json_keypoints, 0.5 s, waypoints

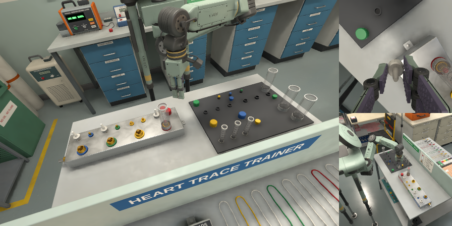R 576 -50 147, 0 0 -100, 80 -60 0, 24. Base. Camera 1040 -175 521, -69 11 -71, 26 96 -11
{"arm": {"points": [576.5, -50.4, 267.0, 558.8, -36.8, 147.1, 594.0, -62.9, 146.9]}, "base": [0.0, 0.0, 0.000]}

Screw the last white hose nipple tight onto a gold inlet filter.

{"arm": {"points": [578.3, -170.6, 286.9, 565.1, -159.9, 166.8, 591.9, -181.4, 166.9]}, "base": [-0.2, -0.2, 0.000]}
